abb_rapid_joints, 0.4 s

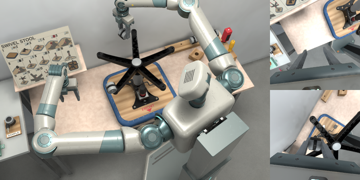R joints 108 13 -103 67 -69 89 -46, 711 -56 444, -1 2 -100, -99 -14 1, 48. L joints 117 64 -110 108 102 -91 11, 545 413 407, 0 0 -100, -52 -86 0, 74. Torso joints 756. Base. Camera -286 512 1784, 42 -26 -87, -58 -82 -4
T_ROB_R: MoveAbsJ [108.3,13.5,-102.5,67.2,-69.4,88.9,-46.2], vmax, fine, tool0;
T_ROB_R: g_MoveTo 48.2;
T_ROB_L: MoveAbsJ [116.7,64.2,-109.8,107.8,101.8,-90.6,10.6], vmax, fine, tool0;
T_ROB_L: g_MoveTo 74.2;
Set_torso [755.8];
Set_base [0.0,0.0,0.0];

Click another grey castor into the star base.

T_ROB_R: MoveAbsJ [106.6,-1.5,-101.8,51.3,-68.2,89.1,-33.8], vmax, fine, tool0;
T_ROB_R: g_MoveTo 38.2;
T_ROB_L: MoveAbsJ [116.7,64.2,-109.8,107.9,101.9,-90.6,10.7], vmax, fine, tool0;
Set_base [-0.1,0.0,0.0];
